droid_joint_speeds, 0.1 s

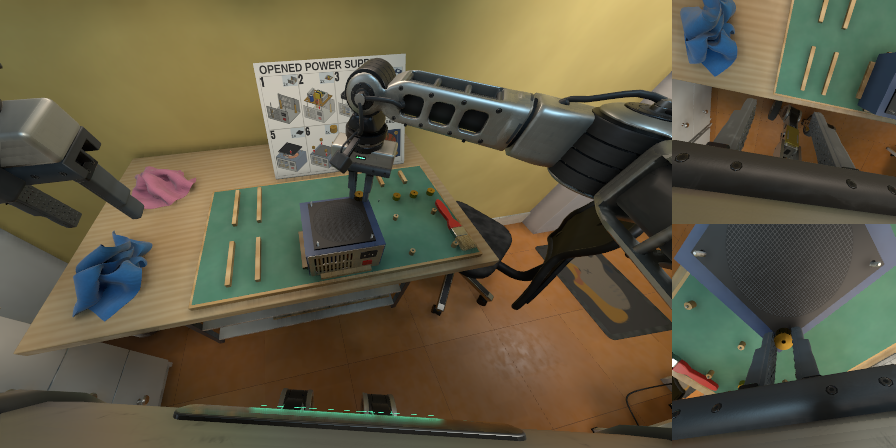R joints 84 16 -85 83 -96 92 -98, 474 -31 119, 0 0 -100, 27 96 0, 19. L joints 102 83 -70 140 107 -106 -107, 281 292 260, 16 3 -99, 23 -97 0, 61. Torso joints 451. Base. Head 3 51. Camera 116 3 458, 62 3 -78, 5 -100 0

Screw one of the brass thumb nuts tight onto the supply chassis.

[-0.04, -0.03, 0.05, -0.02, -0.04, 0.03, 2.02, 1.00, 0.00, 0.00, 0.00, 0.00, 0.00, 0.00, -0.01, 0.45, 0.000, 0.000, 0.000, 0.00, 0.00, 0.00]
